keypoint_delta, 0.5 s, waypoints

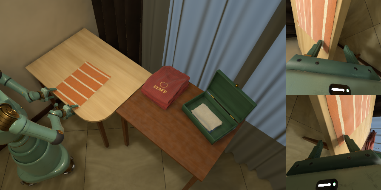R -519 1629 890, 49 65 58, 43 -76 49, 70. L -721 1630 1048, 50 65 58, -42 76 -49, 71. Base. Camera 1615, 1 84 54, 100 -2 0

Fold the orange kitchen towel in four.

R500504500 L499504500 B500500500
